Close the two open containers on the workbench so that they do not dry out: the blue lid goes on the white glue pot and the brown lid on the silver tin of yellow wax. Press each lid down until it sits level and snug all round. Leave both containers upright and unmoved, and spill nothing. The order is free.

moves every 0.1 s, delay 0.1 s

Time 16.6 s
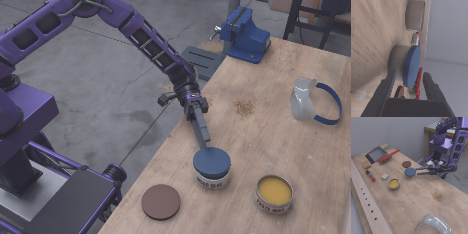C545 R521675396524522406506403478046e443599456

hold
hold
hold
hold
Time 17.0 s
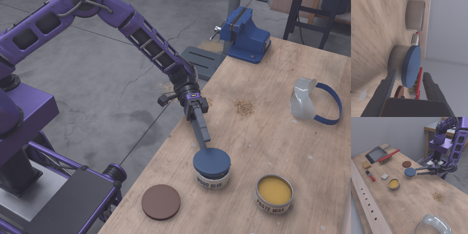C545 R521675396524522406506403478046e443599456

hold
hold
hold
hold
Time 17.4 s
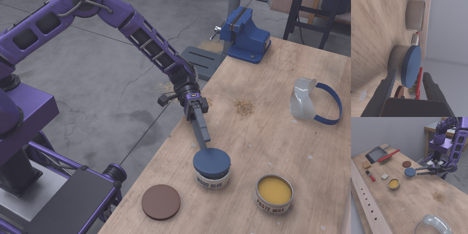C545 R521675396524522406506403478046e443599456

R500493499500500500497
R500487497
R502490492
R504496488
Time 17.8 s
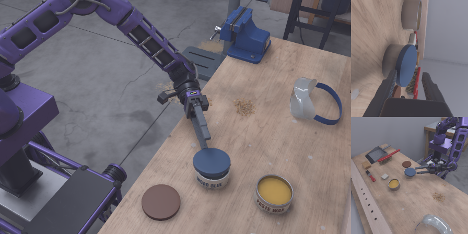C545 R521671395524522406506403478043e442597455

R503499489
R501500494
R500499500
R499496505501500500487
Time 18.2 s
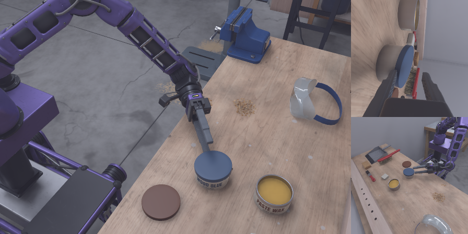C545 R522671391524522406506403478043e442597453

R498491506505500501500
R499488501509500502483
R502492491513500503500
R504499485515499504491
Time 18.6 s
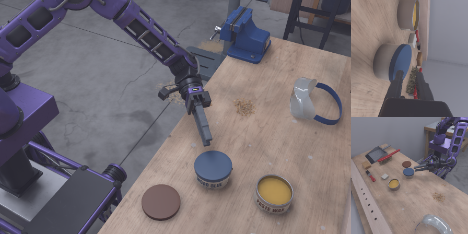C545 R522667392524531408508405469021e440591451

R505501481515499504500
R505501481516500504495
R505502481516500505500
R505503482515499504495
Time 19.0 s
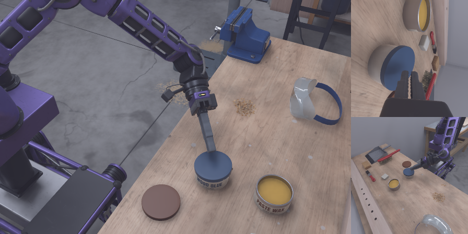C545 R524667384522553418513415448004e438584440

R504510486512499503500
R503516490509499502500
R502517495
R500512498
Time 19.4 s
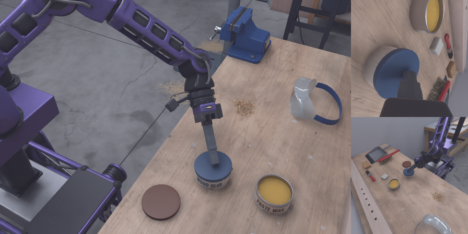C545 R526672378520566428518425436000e438583430

hold
hold
hold
hold
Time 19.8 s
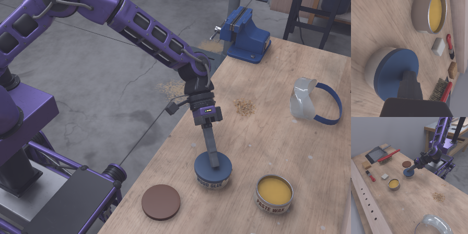C545 R526673378521566428517425436000e439583430

hold
hold
hold
hold
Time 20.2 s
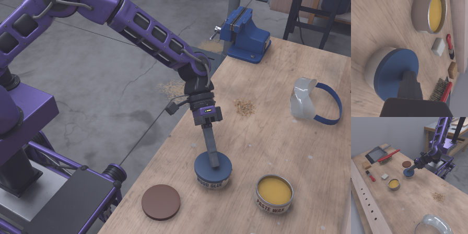C545 R526673378521566428517425436000e439583430

hold
R499505500
R499508500
R499510500
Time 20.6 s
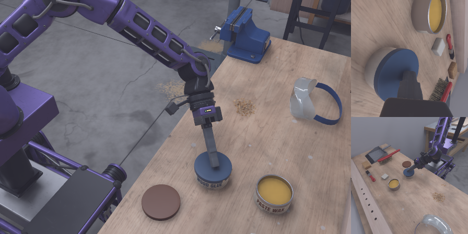C545 R526673378521566428517425436000e439583430

R499512500
R500513500
R500513500
R500513500
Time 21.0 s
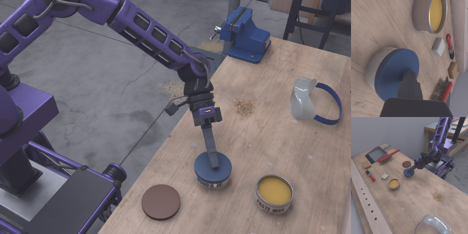C545 R526674378521565427517424437000e439584430

hold
R500512500
R500508500
R500503500
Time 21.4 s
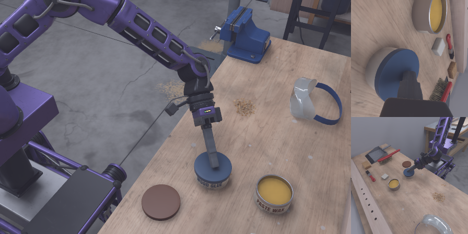C545 R526674378521565427517424437000e439584430

R500503500
hold
hold
R500504500501500501500
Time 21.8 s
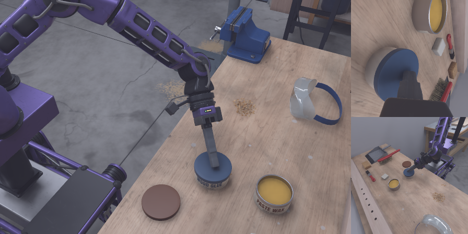C545 R526673378521566428517425436000e439584430

hold
hold
hold
hold
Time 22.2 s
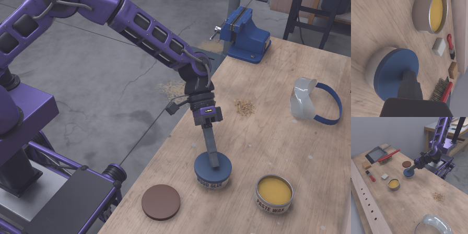C545 R526673378520566428518425436000e439584429

hold
hold
hold
hold
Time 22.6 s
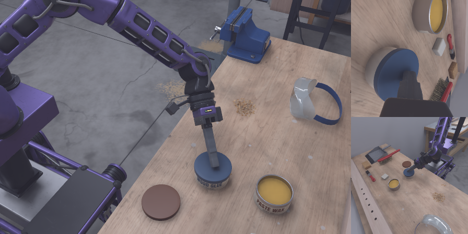C545 R526673378520566428518425436000e439584429

hold
hold
hold
hold
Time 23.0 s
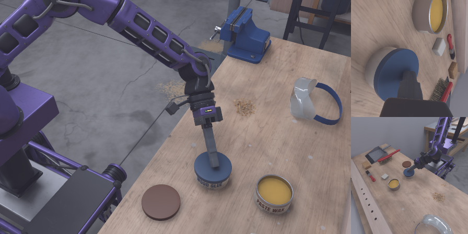C545 R526673378520566428518425436000e439584429

hold
hold
hold
hold
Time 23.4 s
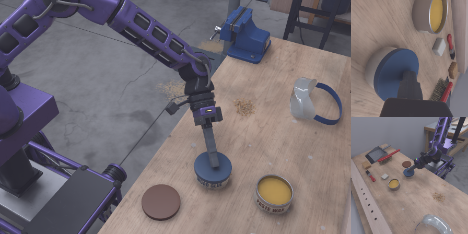C545 R526673378520566428518425436000e439584429

hold
hold
hold
hold
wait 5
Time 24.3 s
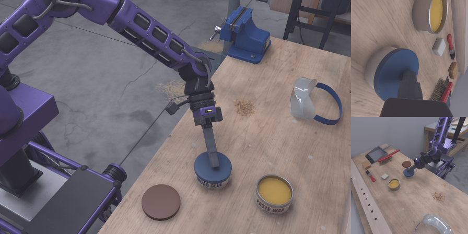C545 R526673378520566428518425436000e439584429

hold
hold
hold
hold
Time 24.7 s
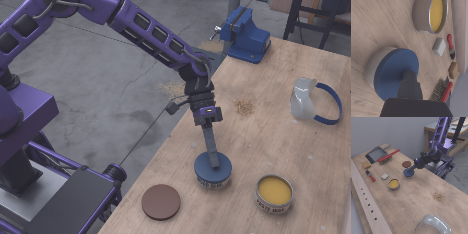C545 R526673378520566428518425436000e439584429

hold
hold
hold
hold
hold
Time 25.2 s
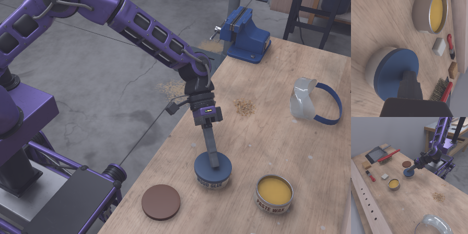C545 R526673378520566428518425436000e439584429

hold
hold
hold
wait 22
R499497500
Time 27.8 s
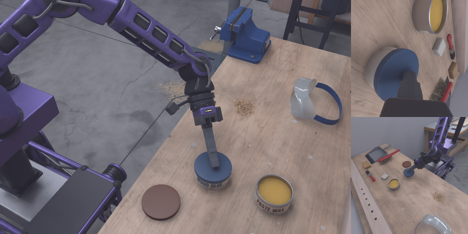C545 R526673378520566428518425436000e439584429

R499489500
R495477497
R488470494500499499500
R476470487500498499500
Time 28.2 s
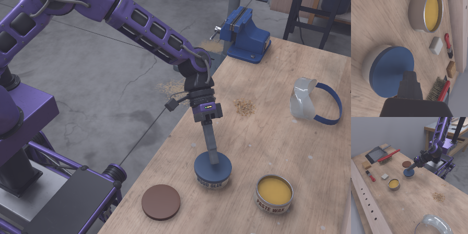C545 R525668378520567428518425436000e437581429

R465475480499497499500
R459489476500497500500
R457504475500497500500
R460519476500497501500
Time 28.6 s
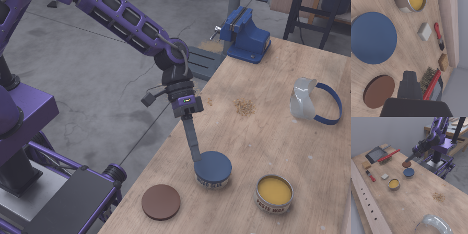C545 R511658370524566429520425437000e423568426

R464528479501497501500e492494492
R472531483501498501500
R479527487501499501500
R489516494
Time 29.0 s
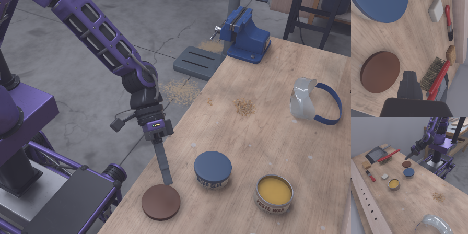C545 R496669361527567430523425437000e418565424

hold
R500501500
hold
hold
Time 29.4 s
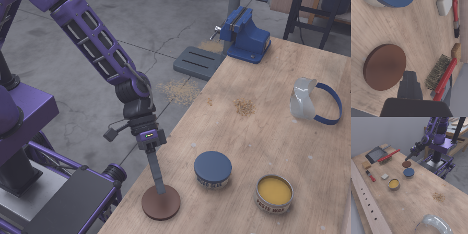C545 R493673359527567431524426437000e420566423

hold
hold
hold
hold
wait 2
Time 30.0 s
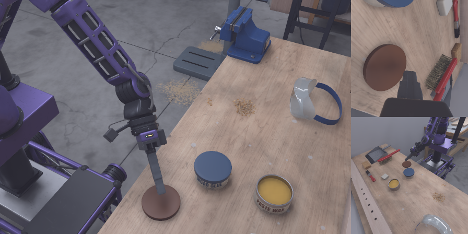C545 R493673359526567431524426437000e420566423

R503508499
R506516497
R507519496
R505517496
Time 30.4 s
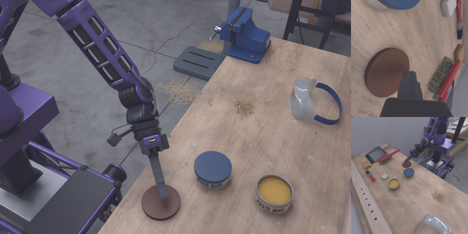C545 R495678358526567431524426437000e423568423

R503514498
R501510500
R496505503
R490503507
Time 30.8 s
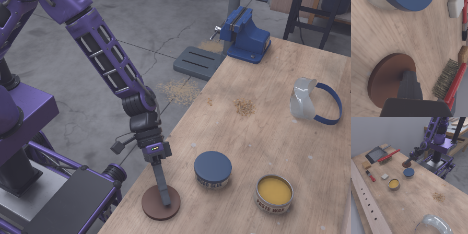C545 R496683358526567431524426437000e428572424

R483503513
R477503517
R474503518
R474503518
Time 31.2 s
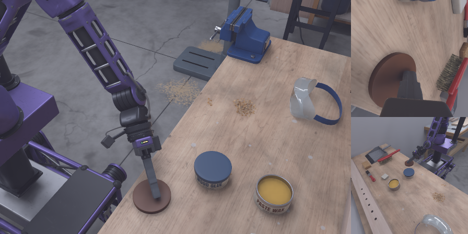C545 R488682363527567431524426438000e424569426

R480503514
R487503510
R493503505
R496503502
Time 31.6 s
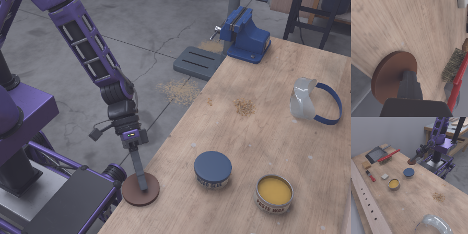C545 R481682368527567430524425438000e420566429

hold
hold
hold
hold
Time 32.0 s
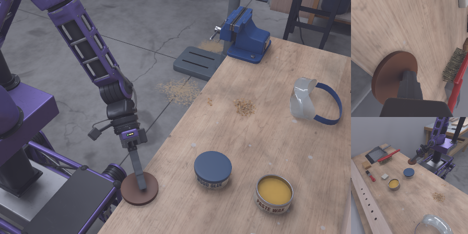C545 R481683369527567431524426438000e419566429

hold
hold
hold
hold
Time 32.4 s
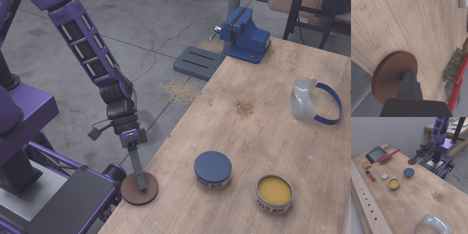C545 R481683369527567431524426437000e419566429

hold
hold
hold
hold
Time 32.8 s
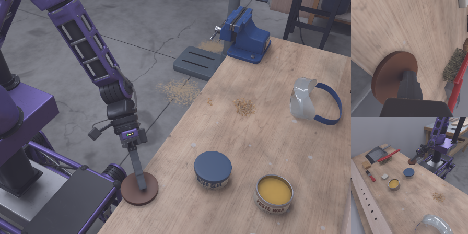C545 R481683369527567431524426437000e419566429

hold
hold
hold
R499497500
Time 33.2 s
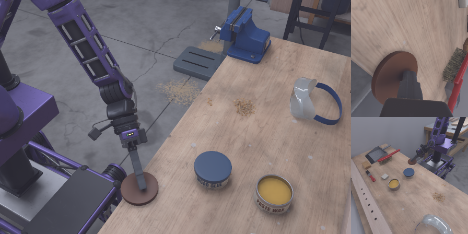C545 R481683369527567431524426437000e419566429

R498492501499500500510
R495488506494499498507
R492489513488498496510
R490493518485497494500
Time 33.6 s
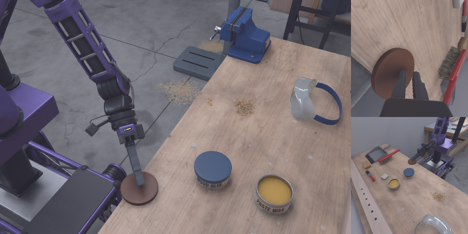C545 R479679371529562427523422442004e417564430

R489498519484496493509
R488500520483495493500
R489501519483495492508
R491504516484495492500
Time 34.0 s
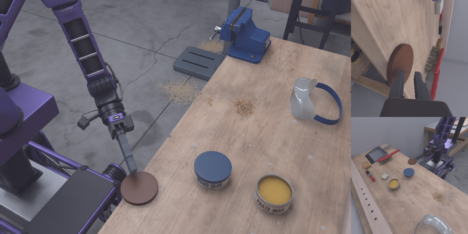C545 R474678379539540417517408464022e421568440

R493509512484496492511
R496514508484497492500
R499517504486497492500
R500512501491498495500
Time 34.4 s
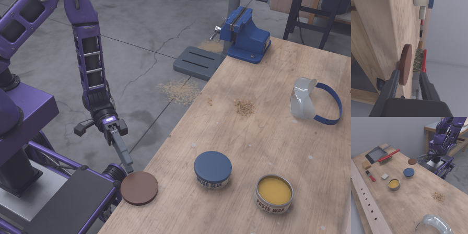C545 R471683384547514413507401487034e434584453

R500504500
hold
hold
hold
